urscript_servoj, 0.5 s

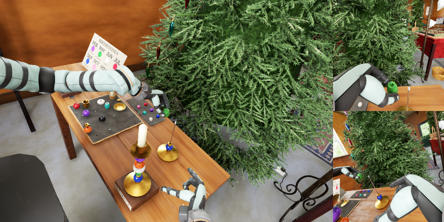R joints 4 40 -9 111 98 -49 44, 433 -175 183, 0 93 -37, 100 0 0, 61, tips 13 -11 103, 13 89 104, 5 36 63. L joints 46 30 -40 101 45 -80 116, 561 43 211, 23 -59 -77, -93 -36 0, 10, tips 13 -24 104, 13 -55 105, 5 -38 53. Torso joints 360. Base. Camera 172 -323 662, 56 52 -64, 76 -63 15
servoj([0.0734, 0.6912, -0.1539, 1.9385, 1.7035, -0.8474, 0.7614]) # right
rq_move(64) # right
set_thumb([0.013, -0.011, 0.103]) # right
set_index([0.013, 0.089, 0.104]) # right
set_middle([0.005, 0.036, 0.063]) # right
servoj([0.7986, 0.5241, -0.6961, 1.7577, 0.7891, -1.4021, 2.0196]) # left
rq_move(224) # left
set_thumb([0.013, -0.024, 0.104]) # left
set_index([0.013, -0.055, 0.105]) # left
set_middle([0.005, -0.038, 0.053]) # left
set_torso([0.360])
set_base([0.000, 0.000, 0.0000])

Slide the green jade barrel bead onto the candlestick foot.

servoj([0.0732, 0.6917, -0.1532, 1.9394, 1.7046, -0.8475, 0.7612]) # right
set_thumb([0.013, -0.010, 0.103]) # right
set_index([0.014, 0.089, 0.104]) # right
servoj([0.8482, 0.4828, -0.7034, 1.7090, 0.8036, -1.4041, 2.0021]) # left
rq_move(255) # left
set_thumb([0.014, -0.032, 0.102]) # left
set_index([0.014, -0.048, 0.103]) # left
set_base([0.000, 0.000, -0.0001])
